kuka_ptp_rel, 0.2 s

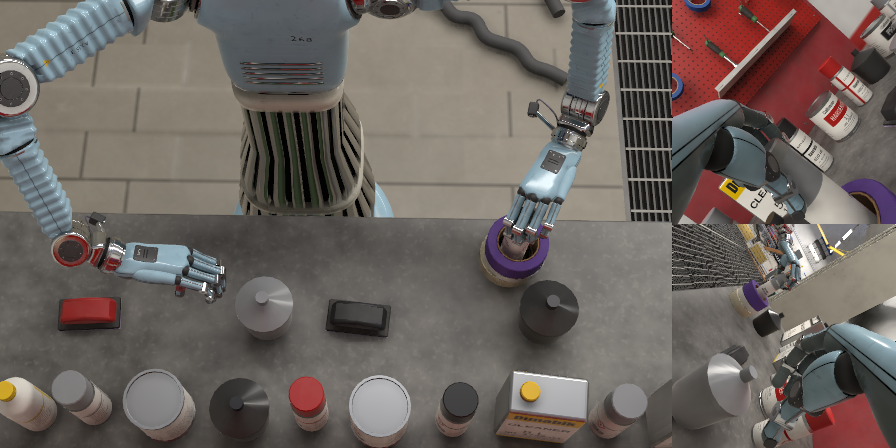R joints 86 69 -125 92 -158 -43 -155, 469 -150 204, 34 19 -92, -10 98 17, 46, tips 16 58 127, 25 120 127, 7 121 128, -11 121 122, -28 123 106. L joints -1 108 -67 102 62 52 6, 329 454 196, 38 -1 -93, -79 51 -33, 43, tips 17 -61 127, 25 -121 128, 7 -119 128, -11 -108 122, -27 -110 106. Torso joints 622. Camera 1024 172 1937, -37 -4 -93, -3 100 -3

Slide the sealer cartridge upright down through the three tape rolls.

R: GRIP(46.2)
L: PTP_REL {A1 0.00, A2 -1.93, A3 0.01, A4 -1.36, A5 -0.49, A6 -0.34, A7 -0.38}
L: GRIP(27.8)
